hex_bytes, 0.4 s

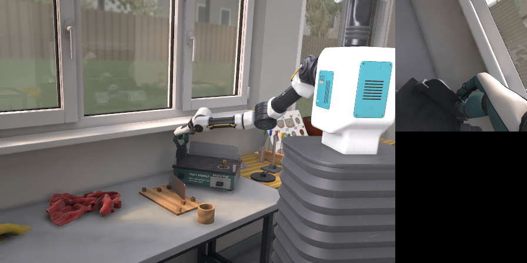R -64 469 1712, 0 93 36, -95 -11 29, 0, tips 14 39 125, 24 53 126, 6 55 125, -10 41 59, -21 38 54. Base. Camera 1394, 1 22 98, 100 -4 0

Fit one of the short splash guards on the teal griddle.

800800800800800800D5180979B8047FD8708008028578018027EC8247F77F8824800800800
